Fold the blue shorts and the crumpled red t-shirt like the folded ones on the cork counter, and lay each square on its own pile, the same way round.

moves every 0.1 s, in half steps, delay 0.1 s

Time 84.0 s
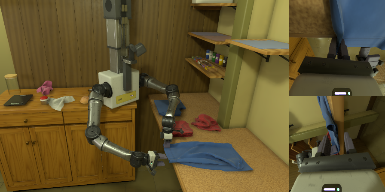C522 R539713518594522525480598492039e425686544 L545712551501599489503489401009e561646634

R511506508503504495500
R517506507
R519508508
R520506507
R521504508
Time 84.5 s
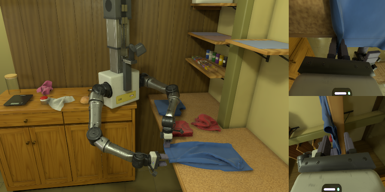C522 R543715520596517523483598496039e427691546 L545712551501599489503489401009e561646634

R518504506
R512504504
hold
R502500501
hold
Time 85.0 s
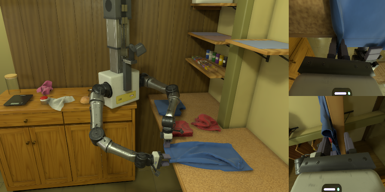C522 R546716521596517523483598496039e431691547 L545712551501599489503489401009e561646634

hold
hold
hold
R502500501
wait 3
R503500500500500500496
R507500500500500500492
R512498501
